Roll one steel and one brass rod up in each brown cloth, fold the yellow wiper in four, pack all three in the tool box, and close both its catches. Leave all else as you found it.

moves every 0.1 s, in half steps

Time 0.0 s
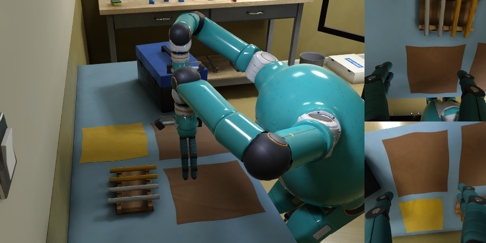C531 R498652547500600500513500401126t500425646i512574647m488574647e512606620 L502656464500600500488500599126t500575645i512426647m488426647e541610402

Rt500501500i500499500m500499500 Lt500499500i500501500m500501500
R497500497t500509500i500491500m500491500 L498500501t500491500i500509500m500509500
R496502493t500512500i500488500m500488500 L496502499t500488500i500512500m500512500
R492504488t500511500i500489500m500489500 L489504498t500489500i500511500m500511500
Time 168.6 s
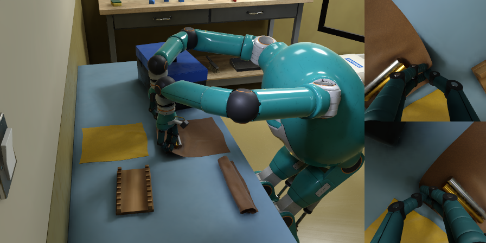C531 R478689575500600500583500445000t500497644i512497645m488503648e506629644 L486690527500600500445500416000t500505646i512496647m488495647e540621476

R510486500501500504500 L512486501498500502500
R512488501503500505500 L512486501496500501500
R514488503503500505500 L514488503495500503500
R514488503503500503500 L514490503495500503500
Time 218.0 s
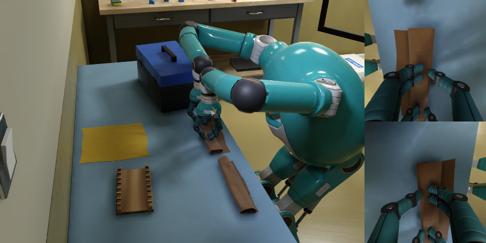C531 R519689574500600500598500520009t500486645i512512646m488512646e507624647 L523690545499600501402500480007t500514645i512490645m488489646e544613475

R523502505 L526506503i500494503m500495502
R523502505i500502501 L524506503i500494503
R525502505500500498500m500502501 L525504505i500497501
R525504505t500499501 L528506504499500496500m500496502
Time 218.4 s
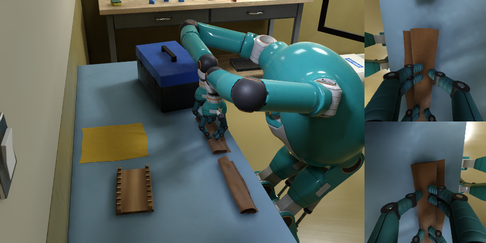C531 R524689575500600500598500520010t500486645i512513646m488512646e507622647 L528690546499600501402499479009t500514645i512488646m488489646e544612475

R525504505501500496500 L528506504m500495502
R525506505501500494500i500499500 L528506504499500496500m500494502
R525506505501500494500i500499500m500499500 L528506504501502494500
R526500503501500494500 L528506504501502494500i500495502m500492503
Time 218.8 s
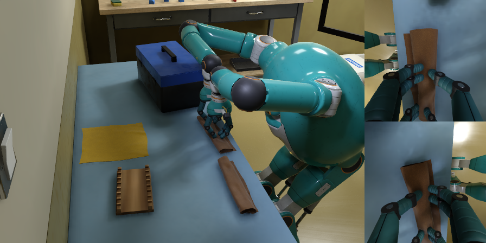C531 R529689576502600500598498520011t500486646i512513647m488514647e507622647 L533690548502600501402502480008t500514645i512489646m488490645e544612475

R526500503 L528506504499500494500m500491503
R523502505501500496500 L528506504499500494500
R522500505501500496500t500501500 L526506503m500499500
R522498505501500494500 L524504503501500496500t500500501i500502500m500503499
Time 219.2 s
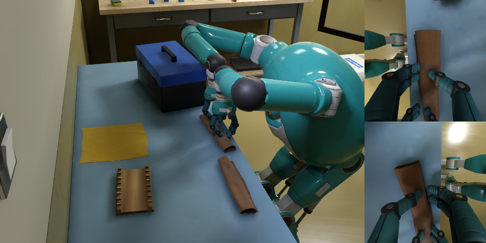C531 R534689577505600501598495520010t500485646i512513647m488513647e507622647 L539689549505600501402505480013t500514645i512484648m488482648e544612476

R516490503 L516496501i500503499m500505499
R508482502t500501499 L508486500m500504499
R502478500 L502476500
R498478500 L500476500
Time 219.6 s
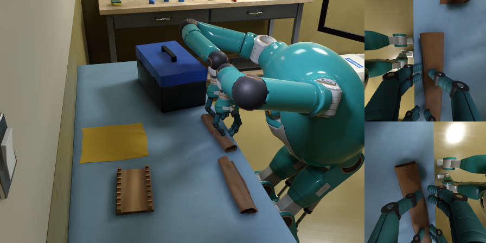C531 R536686578507600501598493520009t500486645i512513647m488513647e508621647 L541687549506600502402506480010t500514646i512487647m488487647e544611475

R490484498499500504500 L490482498500500502500e506486501
R482488496499500506500 L482490496499500506500e506484501
R478492495498500508500 L480494496499500506500e504490501
R478494495499500506500 L480494496499500506500
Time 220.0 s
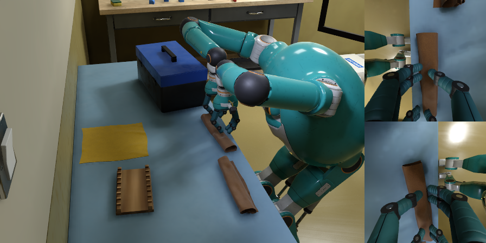C531 R533683577503600500598497520009t500486645i512513647m488513647e508619648 L538684548503600501402503480010t500514646i512487647m488487647e546608475

R480496496499500506500 L480494496499500506500
R482496496e504488501 L480496496
R484498497e502494500 L482498496500500502500
R484498497 L484498497
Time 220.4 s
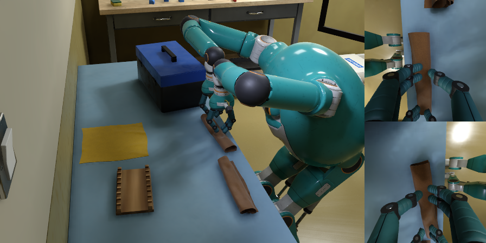C531 R530682576500600500598500520009t500486645i512513647m488513647e509618648 L534683547501600500402501480010t500514646i512487647m488487647e546608475

R484500497 L486500497
R486502497 L488502497
R488500497 L488500497
R490500498 L488500497
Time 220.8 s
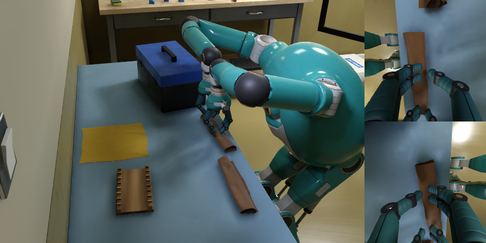C531 R526682575500600500598500520009t500486645i512513647m488513647e508618648 L531683547500600500402500480010t500514646i512487647m488487647e546608475

R490500498 L490500498
R492500498 L492500498
R494500499 L492500498
R494500499 L494500499
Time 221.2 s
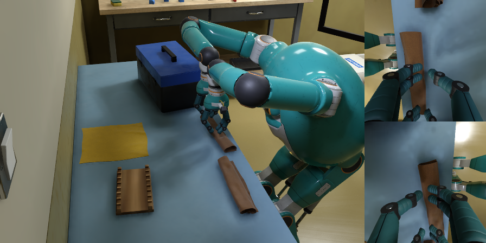C531 R525682575500600500598500520009t500486645i512513647m488513647e508619648 L529683546500600500402500480010t500514646i512487647m488487647e546609475

L496500499
R498500500
L498500502
hold
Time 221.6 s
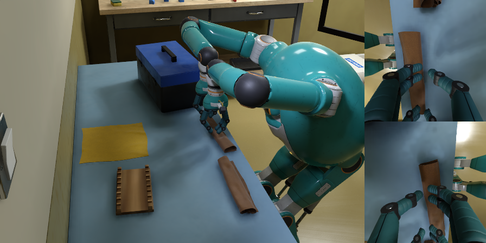C531 R524682575500600500598500520009t500486645i512513647m488513647e508619648 L528683546500600500402500479010t500514646i512487647m488487647e545609475

L500500500
hold
hold
B501500500
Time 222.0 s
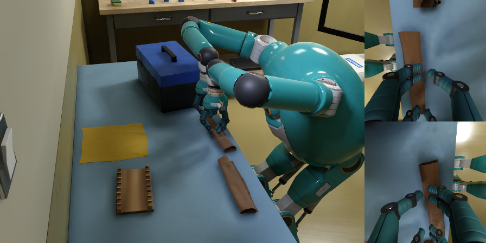C531 R524682575500600500598500520009t500486645i512513647m488513647e508619648 L528683546500600500402500480010t500514646i512487647m488487647e545609475

B509500500
B524500500
B540500501
B549500501
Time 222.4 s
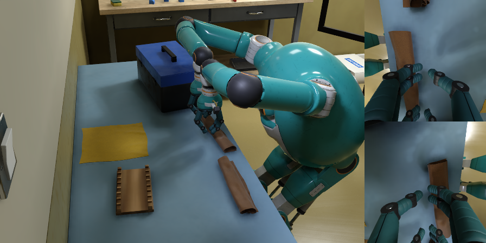C531 R516681573500600499598500520009t500486645i512513647m488513647e499619646 L520683545500600500402500479010t500514646i512487647m488487647e537609473

B548500501
B540500500
B525500500
hold
